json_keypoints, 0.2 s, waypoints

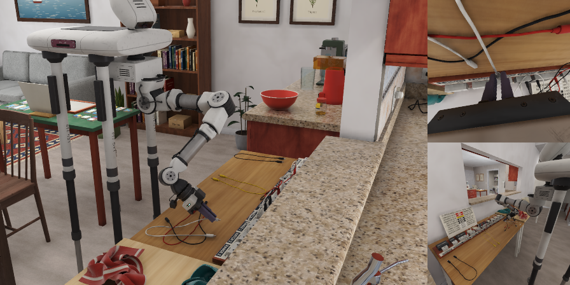R 670 -264 773, 68 23 -70, -32 95 0, 10. Base. Camera 1321 -1523 1564, -43 84 -33, 89 45 -1
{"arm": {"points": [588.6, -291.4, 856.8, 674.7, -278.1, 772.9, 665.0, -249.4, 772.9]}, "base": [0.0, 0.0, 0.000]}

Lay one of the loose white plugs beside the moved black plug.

{"arm": {"points": [578.2, -267.0, 884.6, 657.1, -229.3, 801.8, 646.6, -212.2, 802.0]}}
